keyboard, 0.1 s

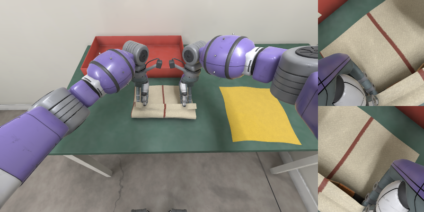R 111 499 363, 0 72 -69, 0 69 72, 0, tips 15 40 124, 22 50 126, 3 47 126, -13 47 122. L -65 499 362, 0 72 -69, 0 -69 -72, 0, tips 17 -47 121, 21 -58 126, 4 -51 124, -13 -49 121. Base. Head 0 55. Camera 548, 0 82 57, 100 0 0

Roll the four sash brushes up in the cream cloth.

R> f1 w3 i1 L> w4 i1
